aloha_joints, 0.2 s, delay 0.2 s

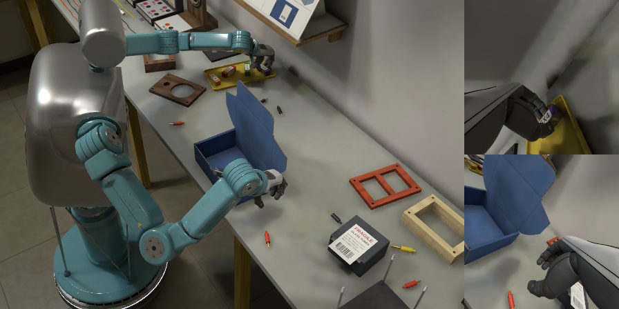R joints 48 51 7 104 72 -98 -14, 533 -398 931, 5 3 -100, 86 50 6, 35, tips 16 22 124, 21 72 125, 4 71 125. L joints 79 33 -56 66 22 -73 46, 733 367 809, 5 25 -97, -92 -36 -14, 18, tips 15 -28 124, 21 -61 125, 4 -61 125. Torso joints 174. Base. Camera 260 -1211 1969, 15 69 -71, 98 -22 -1
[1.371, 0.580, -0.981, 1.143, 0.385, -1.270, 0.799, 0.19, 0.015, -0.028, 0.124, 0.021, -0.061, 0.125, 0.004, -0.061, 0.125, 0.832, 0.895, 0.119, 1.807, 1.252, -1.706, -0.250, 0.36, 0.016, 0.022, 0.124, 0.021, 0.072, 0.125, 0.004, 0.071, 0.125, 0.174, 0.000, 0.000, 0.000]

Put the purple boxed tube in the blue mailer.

[1.406, 0.589, -0.964, 1.170, 0.404, -1.320, 0.771, 0.03, 0.016, -0.039, 0.122, 0.020, -0.054, 0.123, 0.004, -0.057, 0.124, 0.832, 0.895, 0.119, 1.807, 1.252, -1.706, -0.250, 0.36, 0.015, 0.021, 0.124, 0.021, 0.072, 0.125, 0.004, 0.072, 0.125, 0.174, 0.000, 0.000, 0.000]
